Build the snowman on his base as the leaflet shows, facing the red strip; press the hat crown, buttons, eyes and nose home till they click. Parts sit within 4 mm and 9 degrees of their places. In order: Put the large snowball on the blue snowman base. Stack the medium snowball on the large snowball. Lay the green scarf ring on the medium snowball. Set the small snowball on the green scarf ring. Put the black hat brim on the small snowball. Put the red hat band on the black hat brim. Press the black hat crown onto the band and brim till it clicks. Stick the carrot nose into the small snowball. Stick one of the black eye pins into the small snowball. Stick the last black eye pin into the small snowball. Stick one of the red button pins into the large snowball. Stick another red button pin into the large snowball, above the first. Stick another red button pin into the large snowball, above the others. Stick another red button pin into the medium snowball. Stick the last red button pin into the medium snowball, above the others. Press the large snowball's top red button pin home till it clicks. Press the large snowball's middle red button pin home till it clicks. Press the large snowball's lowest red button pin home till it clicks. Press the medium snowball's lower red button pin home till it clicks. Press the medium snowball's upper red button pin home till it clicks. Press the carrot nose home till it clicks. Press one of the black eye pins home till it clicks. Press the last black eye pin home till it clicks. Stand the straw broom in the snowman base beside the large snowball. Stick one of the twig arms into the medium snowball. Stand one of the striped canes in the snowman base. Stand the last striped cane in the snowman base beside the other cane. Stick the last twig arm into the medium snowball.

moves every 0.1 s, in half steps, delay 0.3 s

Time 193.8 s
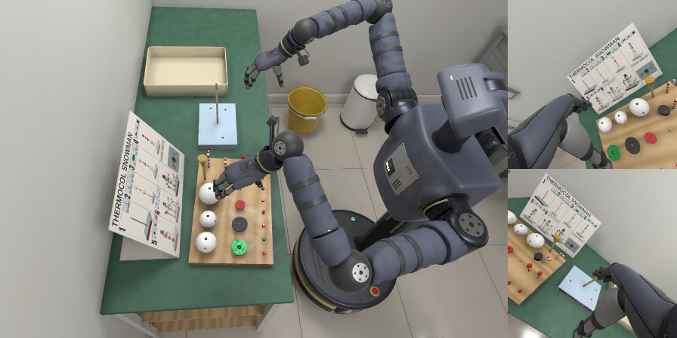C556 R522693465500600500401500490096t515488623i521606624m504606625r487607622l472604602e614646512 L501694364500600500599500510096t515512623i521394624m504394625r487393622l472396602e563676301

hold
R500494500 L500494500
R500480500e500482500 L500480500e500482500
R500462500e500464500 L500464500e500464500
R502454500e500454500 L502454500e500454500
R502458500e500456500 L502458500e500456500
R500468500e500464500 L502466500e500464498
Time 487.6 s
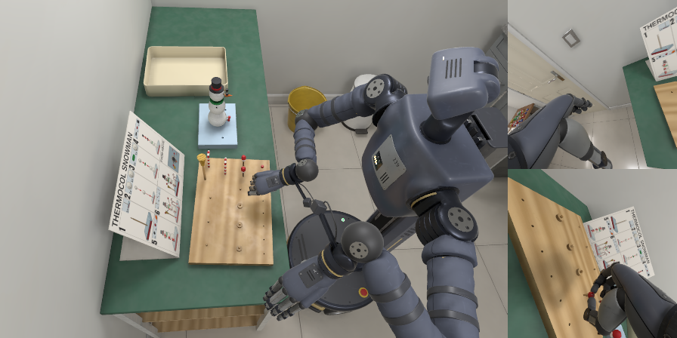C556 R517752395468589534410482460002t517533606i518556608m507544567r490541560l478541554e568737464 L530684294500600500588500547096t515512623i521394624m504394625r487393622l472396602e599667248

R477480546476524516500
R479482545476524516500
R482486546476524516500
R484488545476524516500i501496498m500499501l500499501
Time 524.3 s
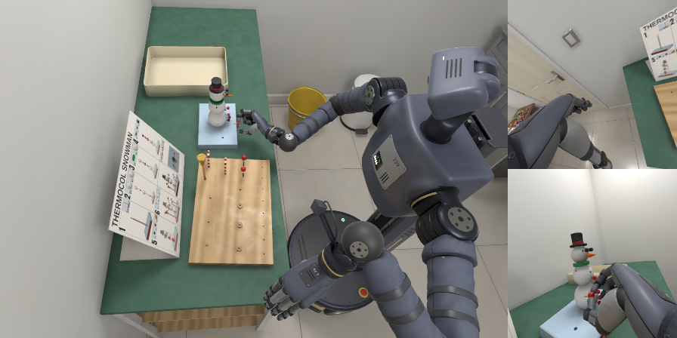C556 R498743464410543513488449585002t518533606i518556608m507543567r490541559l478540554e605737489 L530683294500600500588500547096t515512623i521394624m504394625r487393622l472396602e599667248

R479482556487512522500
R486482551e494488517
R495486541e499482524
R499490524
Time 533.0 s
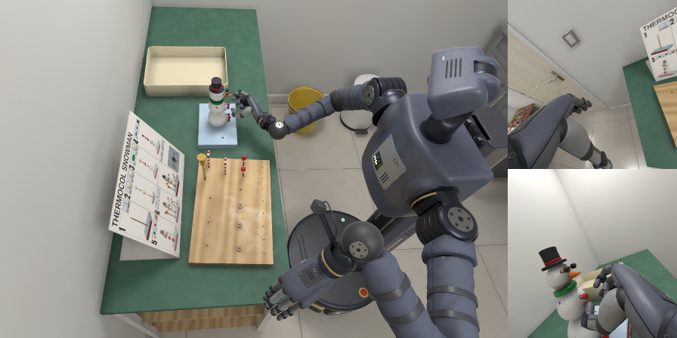C556 R494737482405526516504461592016t517525606i517569607m506544574r490540566l479539560e604735493 L530683294500600500588500547096t515512623i521394624m504394625r487393622l472396602e599667248

R509500501
hold
R500500500
hold
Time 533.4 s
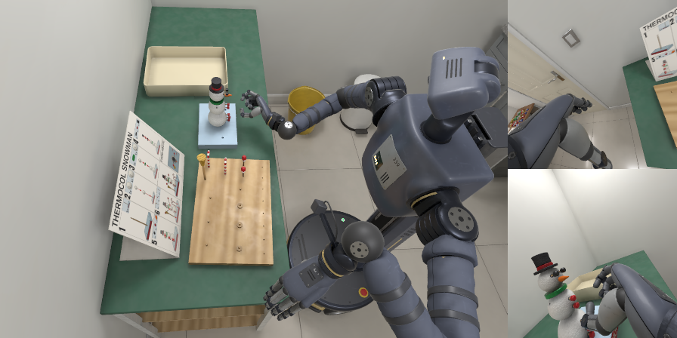C556 R501737482405526516504461592016t517525606i517569607m506544574r490540566l479539560e611733495 L530683294500600500588500547096t515512623i521394624m504394625r487393622l472396602e599667248

Rt500499501i500501502m500500501
Rt501494509i500508511m500501512
Rt501481517i501522517m499514535
Rt500471515i503530513m499537546
Rt500471507i506525505m501557536
Rt498481501i506513500m501542517
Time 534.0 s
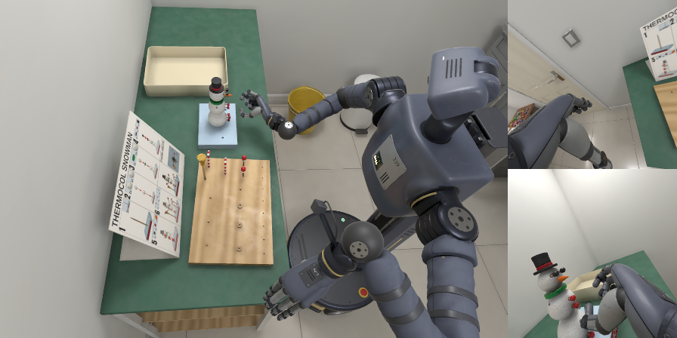C556 R501737482405526516504461592023t518521612i517575615m506543582r490540566l479539560e612733495 L530683294500600500588500547096t515512623i521394624m504394625r487393622l472396602e600667248

Rt498492499i504504499m501526502
Rt498497499m501511499
hold
Ri500501500
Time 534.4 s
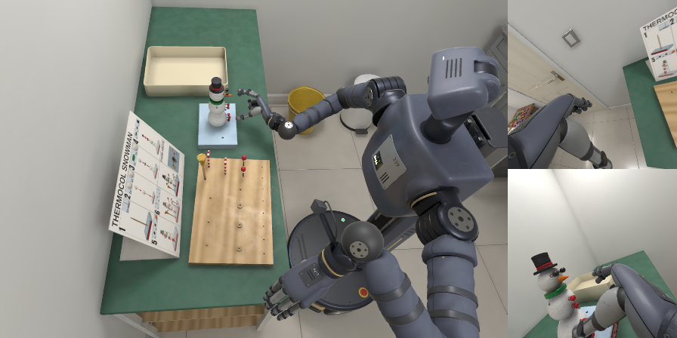C556 R501737482405526516504461592096t517490623i523605624m506597626r490540566l479539560e612733495 L530683294500600500588500547096t515512623i521394624m504394625r487393622l472396602e600667248

Rm500501500
R505500502499496498500i500499501
R517500506499492498500e517472527
R523498515499484496500e527450547
R519498525499474492500e541434555
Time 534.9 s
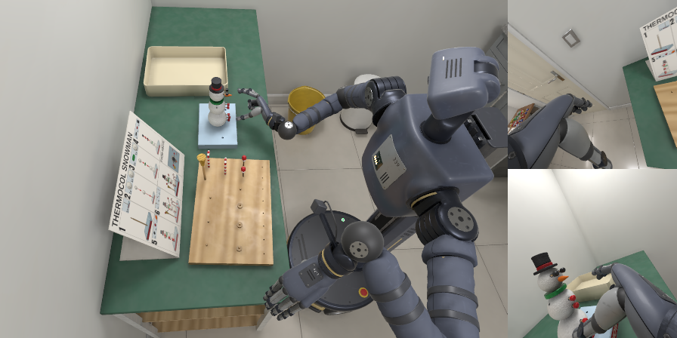C556 R501737482405526516504461592096t515488623i524606624m507606625r490540566l479539560e612733495 L530683294500600500588500547096t515512623i521394624m504394625r487393622l472396602e600667248

R508498531497466488500e550432549
R499498530497464488500e548436539
R492498529497462488500e542446529
R487500527497462488500e535458518
